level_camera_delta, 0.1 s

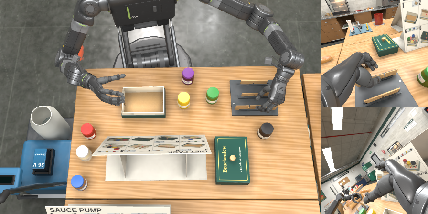R -211 1281 611, 100 -4 6, 4 -41 -91, 96, tips 15 -12 123, 21 106 124, 4 106 125, -13 107 122, -28 104 102. L 341 1443 596, -49 87 -6, -2 5 100, 26, tips 15 -27 124, 24 -68 125, 7 -67 125, -9 -40 66, -21 -39 59. Base. Camera 1530, -4 93 38, 100 5 0

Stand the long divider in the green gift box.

R500500500500500500500 L501501500500500500499t500499500i500500500m500501500r500500500l500500501 B500500500
